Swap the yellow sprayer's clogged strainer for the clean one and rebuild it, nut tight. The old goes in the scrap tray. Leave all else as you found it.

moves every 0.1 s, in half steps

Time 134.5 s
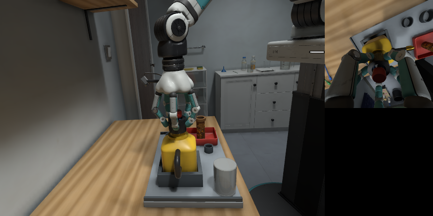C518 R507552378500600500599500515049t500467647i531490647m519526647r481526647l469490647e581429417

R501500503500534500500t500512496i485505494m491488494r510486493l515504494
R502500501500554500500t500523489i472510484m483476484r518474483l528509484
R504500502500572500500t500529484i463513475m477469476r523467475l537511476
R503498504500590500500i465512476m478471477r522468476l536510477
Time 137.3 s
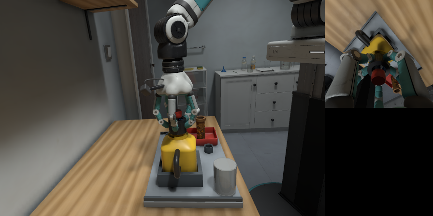C518 R507553378500600500523500597045t500470646i528491646m518524645r482525646l470491646e580430417

R504498502500598500500
R504498502500586500500
R502498501500556500500
R501496503500524500500
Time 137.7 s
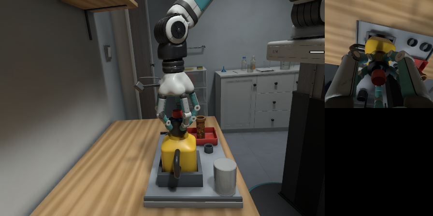C518 R507553378500600500575500566045t500470646i528491646m517525645r482525646l470491646e580430417

hold
hold
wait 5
R502496501500498500500t500517492i478508489m486481489r515479488l524506488
R502494501500496500500t500503499i496502499m497496499r503496499l505501499
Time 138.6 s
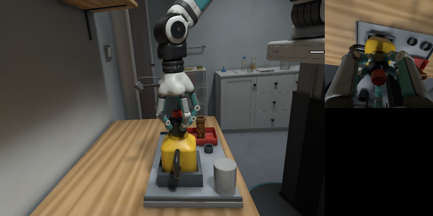C518 R507553378500600500575500566045t500470646i529491646m517525646r482525646l470491646e580430417

Rt500499500i501500500m500501500r500500501l500500501
Rr500500499l500500499
Rt500500499i500500499m500500499r500500499l500500499
Rt500500499i500500499m500500499r500500499l500500499
Rt500497499i503499499m502502499r498502499l497499499
